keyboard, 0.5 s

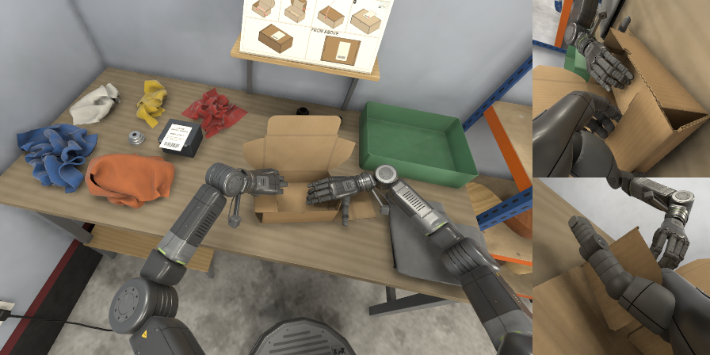R 235 744 409, -55 83 11, -81 -49 -33, 28, tips 114 59 40, 22 106 124, 6 96 126, -13 87 121, -32 102 104. L 40 665 396, 1 89 45, -100 4 -5, 64, tips 19 -4 124, 21 -84 125, 2 -82 121, -13 -79 122, -27 -80 110. Base. Camera 734, 5 83 55, 100 -6 0

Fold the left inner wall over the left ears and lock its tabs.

R> x4 thumb 0 -1 2 middle -2 -4 -1 L> d6 r6 i1 l11 z24 thumb -4 12 0 index 0 -13 0 middle 2 -17 3 ring 0 -16 0 little -1 -15 -3
